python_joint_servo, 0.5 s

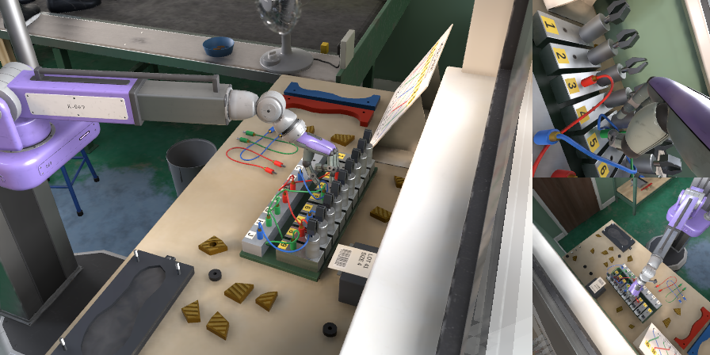R joints -15 89 197 -15 -44 -9, 844 177 95, 22 -30 -93, 91 41 8, 6, tips 15 30 122, 15 66 123, 7 36 86, -8 31 78, -18 32 70. Torso joints 590. Base. Camera 1186 -884 962, -34 72 -61, 92 40 -4
arm.servo_j([-0.266, 1.553, 0.197, -0.266, -0.776, -0.162])
arm.gripper.move(0.006)
arm.move_thumb(0.015, 0.030, 0.122)
arm.move_index(0.015, 0.066, 0.123)
arm.move_middle(0.007, 0.036, 0.086)
arm.move_ring(-0.008, 0.031, 0.078)
arm.move_little(-0.018, 0.032, 0.070)
torso.move(0.590)
base.move(0.000, 0.000, 0.000)

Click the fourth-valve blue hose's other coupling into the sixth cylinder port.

arm.servo_j([-0.265, 1.550, 0.198, -0.266, -0.773, -0.161])
arm.gripper.move(0.004)
arm.move_thumb(0.015, 0.034, 0.121)
arm.move_middle(0.007, 0.036, 0.087)
arm.move_ring(-0.008, 0.031, 0.077)
arm.move_little(-0.018, 0.032, 0.071)
